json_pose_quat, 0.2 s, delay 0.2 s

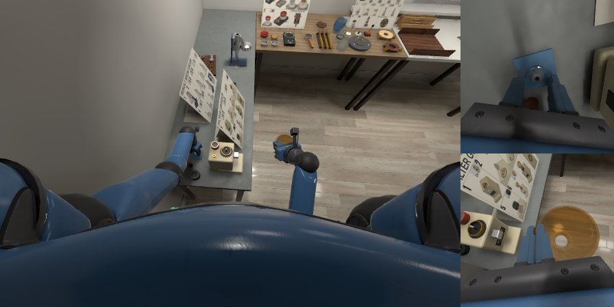R 451 -209 309, 68 19 -71, 27 -96 0, 4. L 536 219 42, 0 0 -100, -45 -90 0, 38. Base. Camera 91 0 988, 42 0 -91, 1 -100 0
{"right": {"position": [0.451, -0.209, 0.309], "rotation": [0.053, -0.915, -0.125, -0.379], "gripper": 0.004}, "left": {"position": [0.536, 0.219, 0.042], "rotation": [0.001, 0.973, -0.229, 0.001], "gripper": 0.038}, "base": [0.000, 0.000, 0.000]}

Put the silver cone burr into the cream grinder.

{"right": {"position": [0.451, -0.209, 0.310]}, "left": {"position": [0.536, 0.219, 0.023], "rotation": [0.001, 0.973, -0.229, 0.002]}}
